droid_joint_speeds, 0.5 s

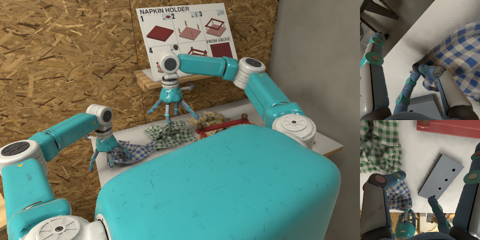R joints 97 50 -65 96 104 -101 -61, 456 -149 196, -1 0 -100, -64 77 0, 57, tips 0 -40 123, 96 0 108, 0 30 123, -96 0 108. L joints 87 31 -73 73 -91 88 52, 537 96 36, -1 0 -100, 99 -11 -1, 0, tips 0 6 123, 76 0 122, 0 -7 123, -75 0 122. Torso joints 376. Base. Camera -210 213 603, 75 -45 -49, -53 -85 -4

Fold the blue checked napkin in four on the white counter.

[-0.01, -0.29, -0.01, -0.29, -0.14, 0.00, -0.71, 0.75, 0.000, 0.011, -0.002, -0.002, 0.000, -0.001, 0.000, -0.013, -0.003, 0.002, 0.000, 0.000, -0.06, 0.23, 0.02, 0.19, 0.01, 0.00, -0.04, 1.00, 0.000, 0.000, 0.000, 0.000, 0.000, 0.000, 0.000, 0.000, 0.000, 0.000, 0.000, 0.000, 0.000, 0.000, 0.000, 0.000]
